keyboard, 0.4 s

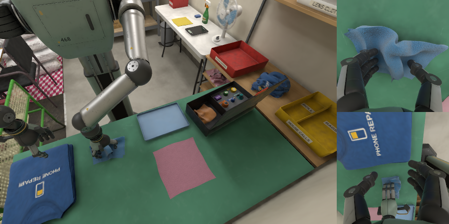R -551 643 281, 0 100 0, -36 0 93, 70, tips 0 -45 145, 23 42 147, 0 43 147, -23 43 147. L -335 798 327, -1 100 0, 92 1 40, 67, tips 0 43 145, 23 -41 147, 0 -41 147, -23 -41 147. Base. Camera 820, 0 81 59, 100 0 0

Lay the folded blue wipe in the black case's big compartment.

L> a1 w2 x9 thumb 0 -5 0 index 0 6 0 middle 0 6 0 ring 0 5 0
